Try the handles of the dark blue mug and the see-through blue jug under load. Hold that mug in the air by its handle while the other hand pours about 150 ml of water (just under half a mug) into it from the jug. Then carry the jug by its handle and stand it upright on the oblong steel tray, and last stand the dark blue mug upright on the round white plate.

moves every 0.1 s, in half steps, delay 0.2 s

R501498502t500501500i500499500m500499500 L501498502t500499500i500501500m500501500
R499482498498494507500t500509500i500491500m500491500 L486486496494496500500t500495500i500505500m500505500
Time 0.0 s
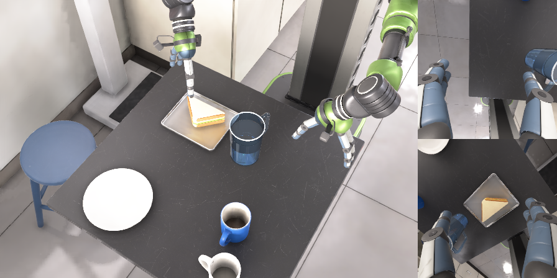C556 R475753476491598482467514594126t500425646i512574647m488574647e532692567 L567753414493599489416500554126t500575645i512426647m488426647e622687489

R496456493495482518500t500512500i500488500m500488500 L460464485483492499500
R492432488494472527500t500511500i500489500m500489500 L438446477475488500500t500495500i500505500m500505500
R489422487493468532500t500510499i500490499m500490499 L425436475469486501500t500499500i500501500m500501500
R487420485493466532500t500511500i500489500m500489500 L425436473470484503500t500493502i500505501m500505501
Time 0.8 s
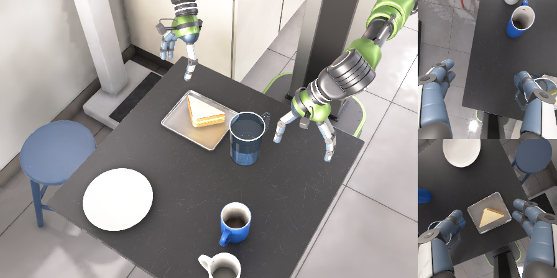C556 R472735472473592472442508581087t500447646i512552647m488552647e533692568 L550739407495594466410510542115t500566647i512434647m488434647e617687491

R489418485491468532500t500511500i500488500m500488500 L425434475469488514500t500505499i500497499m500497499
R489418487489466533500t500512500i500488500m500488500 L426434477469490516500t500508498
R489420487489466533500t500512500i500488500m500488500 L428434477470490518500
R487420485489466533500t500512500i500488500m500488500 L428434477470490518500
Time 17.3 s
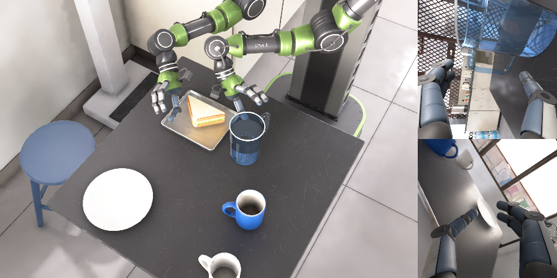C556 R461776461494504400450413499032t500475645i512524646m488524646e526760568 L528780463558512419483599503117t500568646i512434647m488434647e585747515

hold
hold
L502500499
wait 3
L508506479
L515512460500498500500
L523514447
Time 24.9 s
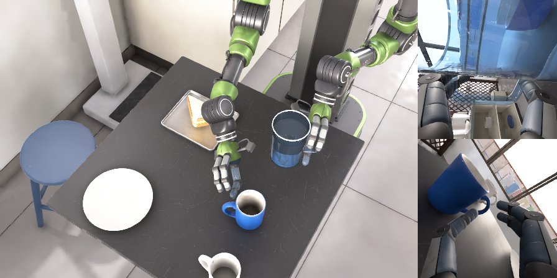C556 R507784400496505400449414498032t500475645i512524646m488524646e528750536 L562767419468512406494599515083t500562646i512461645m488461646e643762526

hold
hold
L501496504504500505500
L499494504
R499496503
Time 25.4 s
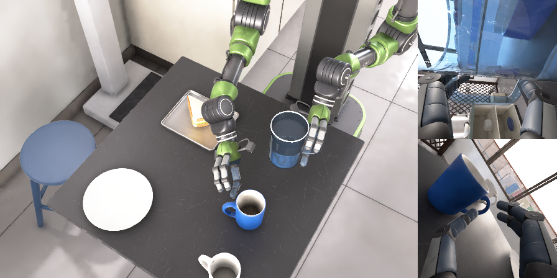C556 R507784400496505400450414498032t500475645i512524646m488524646e528750536 L562767419468512406494599515083t500562646i512461645m488461646e643762526

hold
hold
R501498502
hold
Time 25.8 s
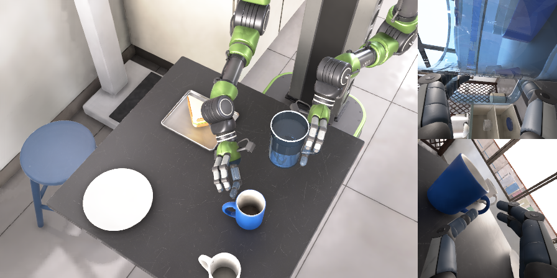C556 R507784400496505400450414498032t500475645i512524646m488524646e528750536 L561767419467513406493599516083t500562646i512461645m488461646e643762526

hold
R500498485500498500500
R497498471
R496498461
R497500463500498500500
R499498469
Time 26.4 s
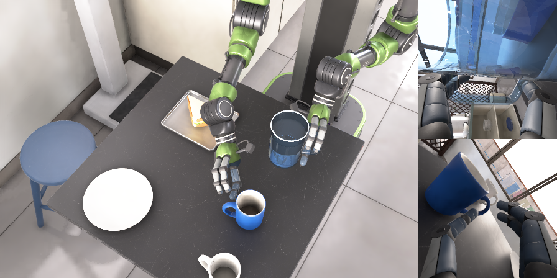C556 R506784398497505400450414498032t500475645i512524646m488524646e527748533 L561767419467513406493599516083t500562646i512461645m488461646e643762526

R500496475 Lt500476502m500511500
hold
R503498495
hold
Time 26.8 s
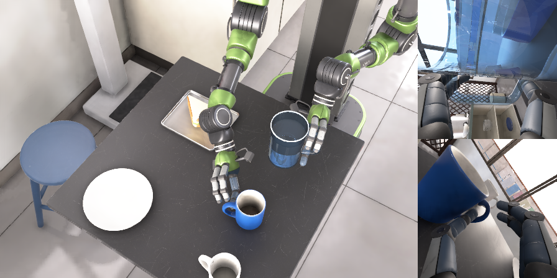C556 R506784392498504400450414497032t500475645i512524646m488524646e525743526 L561767419467513406493599516083t500562646i512461645m488461646e643762526

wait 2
Rt500505500i500495500m500495500
hold
R503498501
R505498503t500505500i500495500m500495500
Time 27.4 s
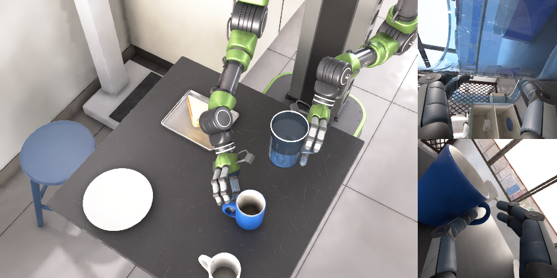C556 R506785391498505400450414497031t500475645i512524646m488524646e525743525 L561767419467513406493599516083t500562646i512461646m488462646e643762526

Rt500505500i500495500m500495500
R505496503
R505496503t500505500i500495500m500495500
Rt500505500i500495500m500495500
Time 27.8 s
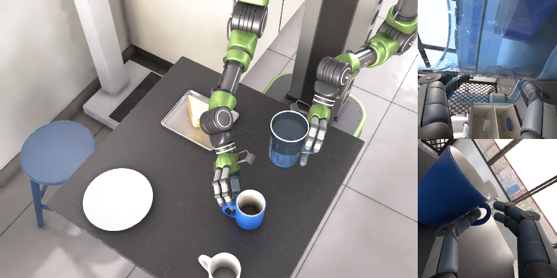C556 R507785391498505400450414497019t500482645i512518647m488518647e525743525 L561767419467513406493599516083t500562646i512461646m488462646e643762526

R505498503i500495500m500495500
Rt500505500i500495500m500495500
R505498503t500505500i500499500m500501500
Rt500505500
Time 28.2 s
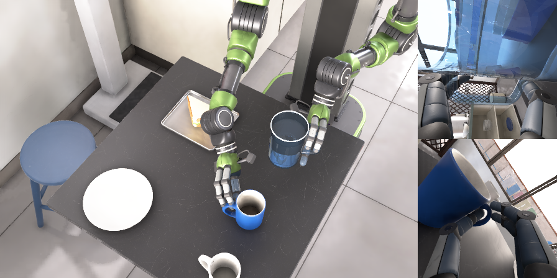C556 R507784391498505400450414497008t500487645i512513647m488513647e525743525 L561767419467513406493599516083t500562646i512461646m488462646e643762526

Rt500505500m500501499
Rt500504498i500494498m500494498
Rt500513493i500486495m500485495
Rt500521486i500479490m500479491
Rt500523486i500479490m500479491
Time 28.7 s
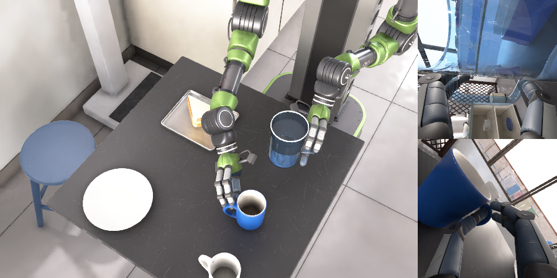C556 R508784391498505400450414497001t500493645i512511647m488512646e526743525 L561767419467513406493599516083t500562646i512461646m488462646e643762526

Rt500520488i500482491m500482492
Rt500515492i500486494m500486494
hold
R501494504499500498500
R501490504499500490500
R501484502500500485500
R501476502499500484500
R499468503498500488500t500518490i500485493m500484493
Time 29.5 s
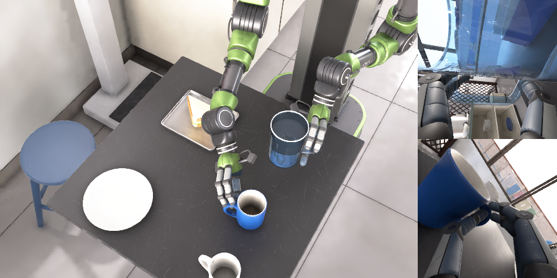C556 R508784391498505400448414497001t500493644i512510646m488511646e526743526 L561767419467513406493599516083t500562646i512461646m488462646e643762526

R495464506499500490500t500521489i500484493m500481492
R488458508500500492500t500523487i500482492m500480491
R478458511
R464460518499500496500
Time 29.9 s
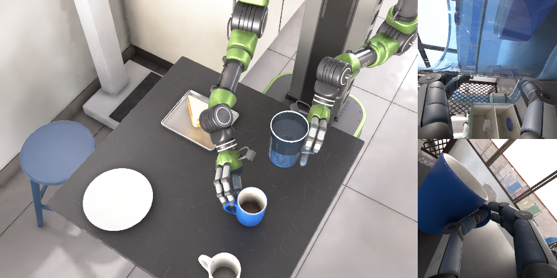C556 R507780391498505400441419497000t500493644i512509646m488511646e525744527 L561767419467513406493599516083t500562646i512461646m488462646e643762526

R446466523t500522487
R432470530497502499500
R422472533 Lt500477502i500513500m500510501
R417474537500502500500
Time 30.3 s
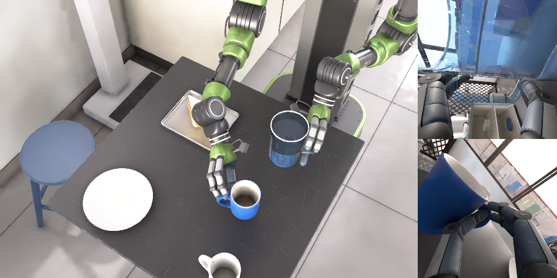C556 R502774393498505400440420497000t500493644i512509646m488511646e523744528 L561767419467513406493599516083t500562646i512461646m488462646e643762526

R415474537500504500500
R415472535
R417472535
R417468530499502498500 L484494497
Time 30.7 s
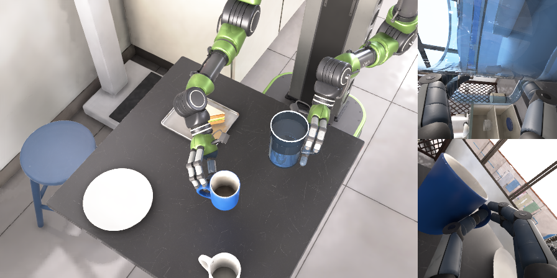C556 R488770399497505400440420498000t500493644i512509646m488511646e518745531 L561767419467513406493599516084t500562646i512462646m488461646e643762526

R420464527499504498500 L453490485501500502500
R422458520i500483491m500479490 L423484474500500500500
R425448515499506498500 L408482466501500497500
R433440508499506498500 L403482465
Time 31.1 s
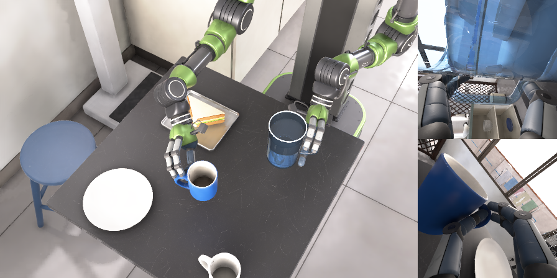C556 R473766404495505400440420499000t500493644i512509646m488511646e512743532 L559767418467513406493599516084t500563646i512462646m488461647e641762524

R442436503500506500500 L405482465501502497500
R458434501498508501500 L408480466
R475436501498508501500 L410480467501502497500
R495450506499510498500 L416480472501502496500
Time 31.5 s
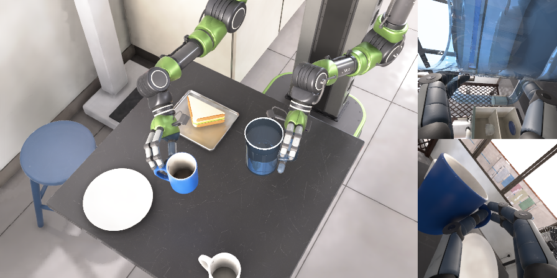C556 R461757405492505400439420501000t500493644i512509646m488511646e507740531 L542765412468513406496599515084t500563646i512462646m488461647e627762513

R511468515499510498500 L425480475500502494500
R520492525499508498500 L438480482500502492500
R522508535498506501500 L455478489500500487500
R520522542500506500500 L468476498499500484500
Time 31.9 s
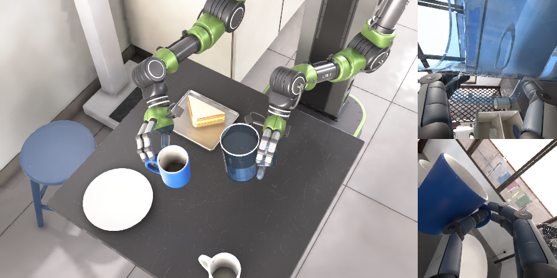C556 R458749405487505401440420504000t500493644i512509646m488511646e507740531 L527762406467513406501599514084t500563646i512462646m488461647e614758504

R514532546t500521488 L475474501498500482500
R511536547 L478474505496502480500
R508538546497502499500 L477472507496502480500
R506538546 L476474510496500480500
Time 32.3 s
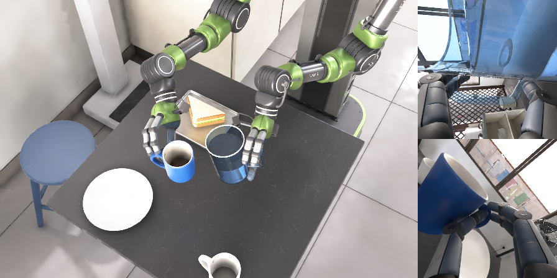C556 R461752412483505402440420507000t500493644i512509646m488511646e511746537 L520759404469515406511599512084t500563646i512462646m488461647e606755500

R506538546500502500500 L477472507497500482500
R506538546500504500500 L479472507499500484500
R506536546 L483472507500500485500
R508530537 L487474506498498488500
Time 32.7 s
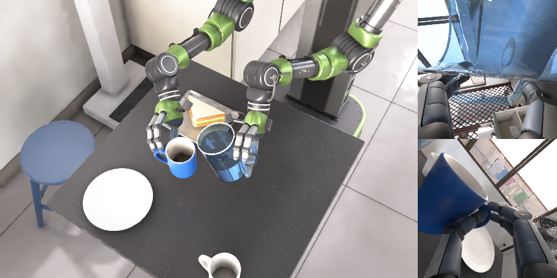C556 R461759419482504402440420508000t500493644i512509646m488511646e515750544 L516756405470516406525597508084t500563646i512462646m488461647e600753499

R505516523 L489478506498500488500
R504504511 L491480505500500492500
hold
hold
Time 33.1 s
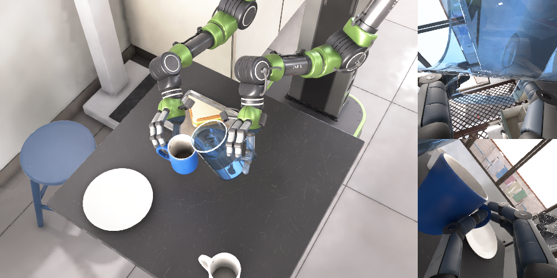C556 R462765426481504402440420508000t500493644i512509646m488511646e518753549 L513752406472516405534594506084t500563646i512462646m488461647e595750498

hold
hold
hold
R504496501
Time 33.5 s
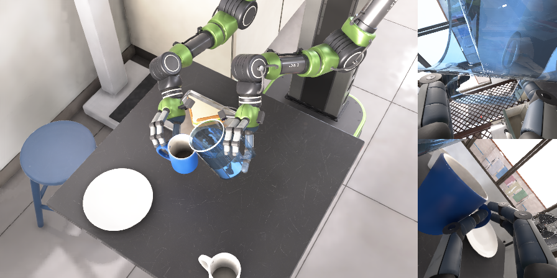C556 R462765426481504402440420508000t500493644i512509646m488511646e518753549 L512751406473517405537593506084t500563646i512462646m488461647e594750497

L504492501501500502500
hold
hold
R505494503t500521489m500478489
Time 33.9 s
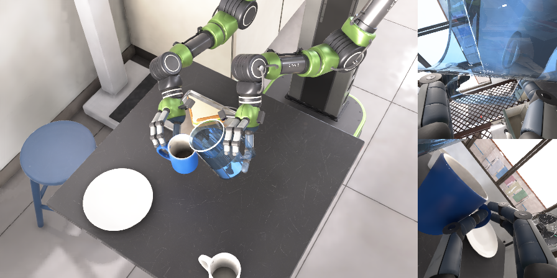C556 R462765426481504402440420508000t500493644i512509646m488511646e518753549 L512751406473517405537593506084t500563646i512462646m488461647e594750497

hold
hold
R503496501
hold
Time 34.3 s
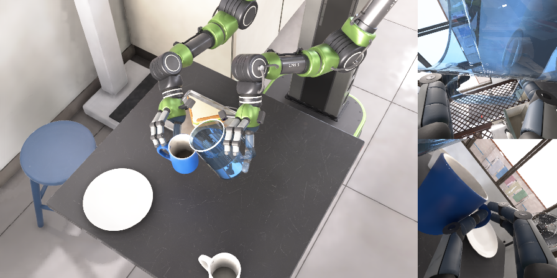C556 R462765426481504402440420508000t500493644i512509646m488511646e518753549 L512751406473517405537593506084t500563646i512462646m488461647e594750497

hold
hold
hold
hold
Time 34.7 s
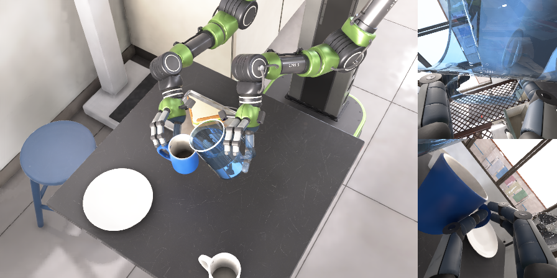C556 R462765426481504402440420508000t500493644i512508646m488511646e518753549 L512751406473517405537593506084t500563646i512462646m488461647e594750497

hold
hold
hold
hold
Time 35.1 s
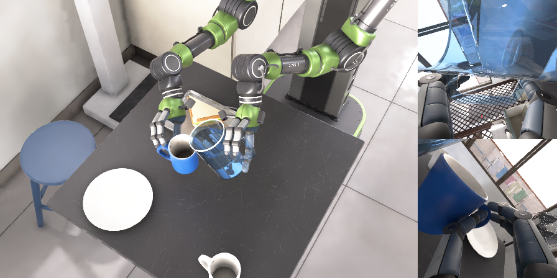C556 R462765426481504402440420508000t500493644i512508646m488511646e518753549 L512751406473517405537593506084t500563646i512462646m488461647e594750497

L501486504502500499500
L499474504500500494500
L492460507497500482500
L485454507494500468500
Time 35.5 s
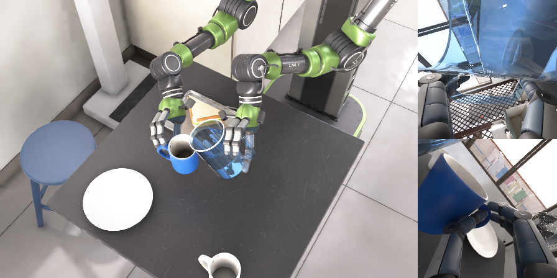C556 R462765426481504402440420508000t500493644i512508646m488511646e518753549 L512751406473517405537593506084t500563646i512462646m488461647e594749497

L483458507492500461500
L487464506491500457500
L491472505491500457500
L495474504491500457500
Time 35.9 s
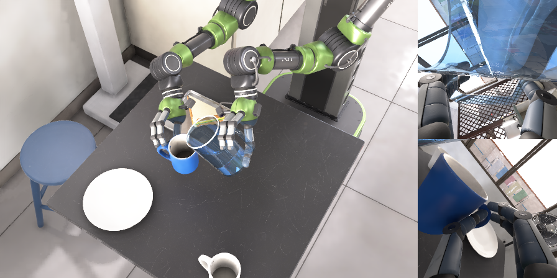C556 R462765426481504402440420508000t500493644i512508646m488511646e518753549 L510744407475517405552585502084t500562646i512462646m488461647e588746496

L497478503494500468500
L499484504498498480500
L499488504499498490500
L501490504500500494500
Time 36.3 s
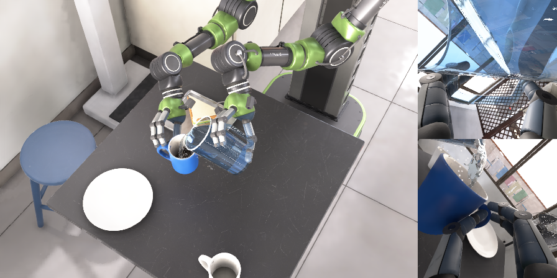C556 R462765426481504402440420508000t500492644i512508646m488511646e518753549 L508740407480517404573568497084t500562646i512462646m488461647e582742496

L501490502500500494500
L501490502500500494500
L499490503498500494500
L501492504499500498500
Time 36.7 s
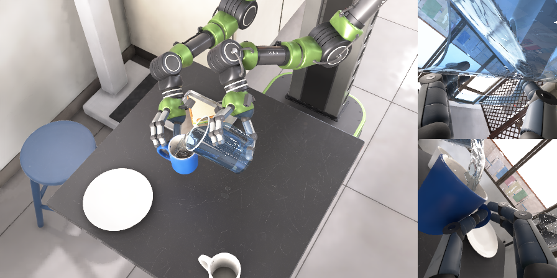C556 R462765426481504402440420508000t500492645i512508646m488511646e518753549 L508739407481517403577564497084t500562646i512462646m488461647e581741496

L507502502504500511500
L513512500509500529500
L516518499511500543500
L515516500513500548500
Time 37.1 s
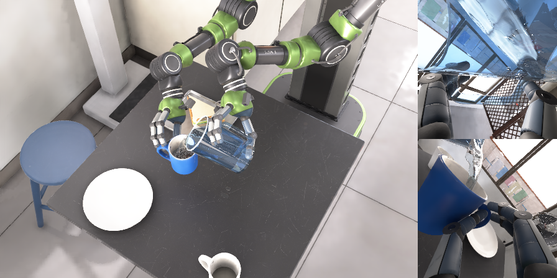C556 R462765426481504402440420508000t500492645i512508646m488511646e518753549 L507739408481517403577563496084t500562646i512462646m488461647e581741496

L515516500513500548500
L513512500512500546500
Rt500520489m500477488 L511508501508500533500
hold
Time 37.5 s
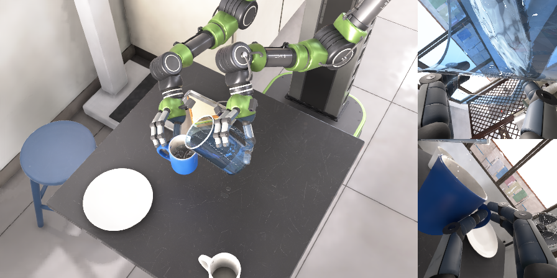C556 R462765426481504402440420508000t500492645i512508646m488511646e518753549 L509743407477518404559581501084t500562646i512462646m488461647e586745496

L504498501
L503496501
hold
hold
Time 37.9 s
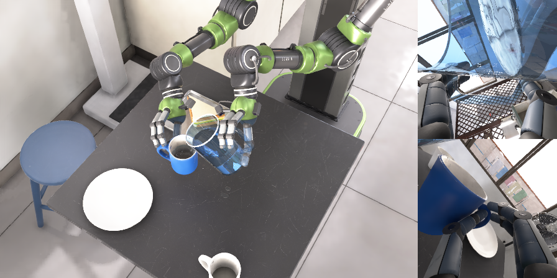C556 R462765426481504402440420508000t500492645i512508646m488511646e518753549 L510744407475517405547588503084t500562646i512462646m488461647e589747496

hold
hold
hold
hold
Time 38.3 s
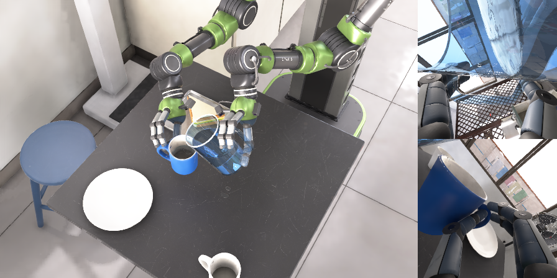C556 R462765426481504402440420508000t500492645i512508646m488511646e518753549 L510744407475517405547588503084t500562646i512462646m488461647e589747496

hold
hold
hold
L504498501501500504500
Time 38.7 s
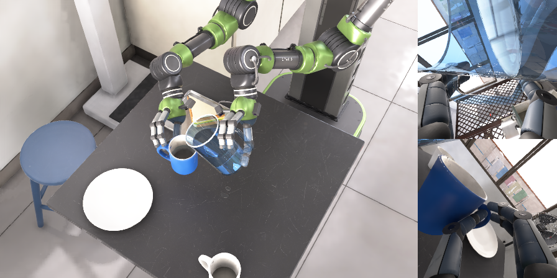C556 R462765426481504402440420508000t500492645i512508646m488511646e518753549 L510744407475517405547588503084t500562646i512462646m488461647e589747496

L515508500505500515500
L524522497508500527500
L532532496511500534500
R500494500499502498500 L534536496509500537500
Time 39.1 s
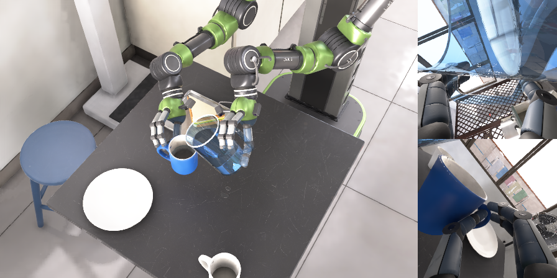C556 R462765426481504402440420508000t500492645i512508646m488511646e518753549 L510745407474517405545589503084t500562646i512462646m488461647e590747497

R480496496497510499500 L536538495509500537500
R455498489497520499500 L534538494510500539500
R437502486497528499500 L534536494510500539500
R430502484497532499500 L532536496510500539500
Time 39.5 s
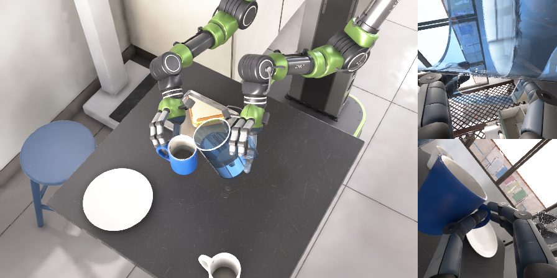C556 R461765426479504402440420509000t500492645i512508646m488511646e518753549 L515752406471516406527596508084t500562646i512462646m488461647e598752498

R430502484497532499500 L530534501509502537500
R430500484497532499500 L524532509508504533500
R430500484497532499500 L507526529508510525500
R430498484496532499500 L488522550506514519500
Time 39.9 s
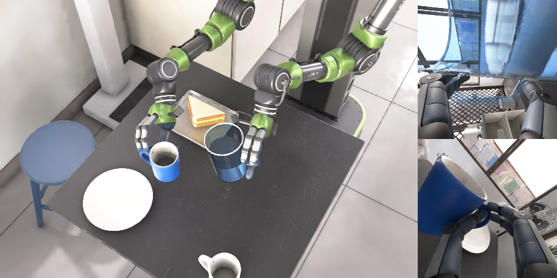C556 R449766423463503407443420520000t500492645i512508646m488511646e515751546 L520759405468514406506599513084t500562646i512462646m488461647e607756501

R432500484496532499500 L470514572504520511500
R432502484497530499500 L461510588502524508500
R436504484497530499500 L455508596501526504500
R441506487497528499500 L451506597501528504500
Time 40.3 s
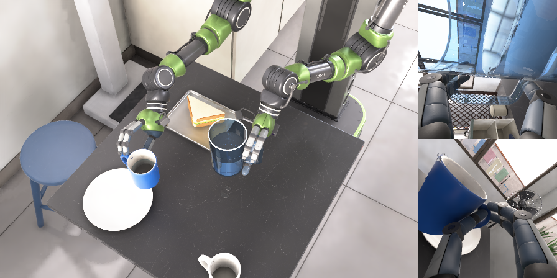C556 R436767420446501416448421532000t500492645i512508646m488511646e512747540 L519763411460513409495599516084t500562646i512462646m488461647e613758505

R453514490497522499500 L453508597503528501500
R463520491497518499500 L455510592503526501500
R475528495497512499500 L462520579503522501500
R484530497497510499500 L471530561501516502500
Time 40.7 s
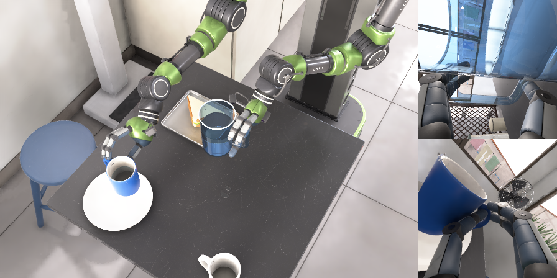C556 R425769417433500425454421541000t500492645i512508646m488511646e507742534 L510766428446512417497599517084t500562646i512462646m488461647e616760510

R494522500 L482544541501512504500
R498508501499502498500 L491550526
Ri500485492m500477487 L498546520
L500534519
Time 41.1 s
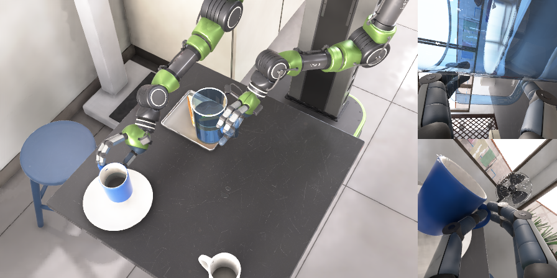C556 R421775416429500430456422544000t500492645i512508646m488511646e504738530 L503771439437512423499599516084t500562646i512462646m488461647e618760512

L498518526
L496508528504500501500
L495500531
L497498530
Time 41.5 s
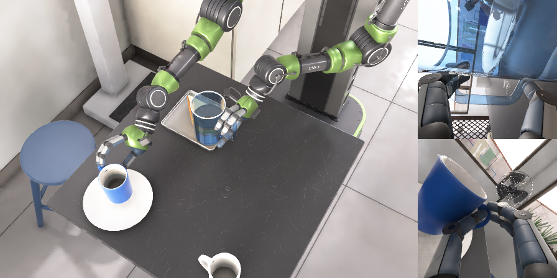C556 R421776416429501430456422544000t500492645i512508646m488510646e504737529 L503778443436512424499599516084t500562646i512462646m488461647e619760513

L498500526
L499504517
L501508510
L501510504
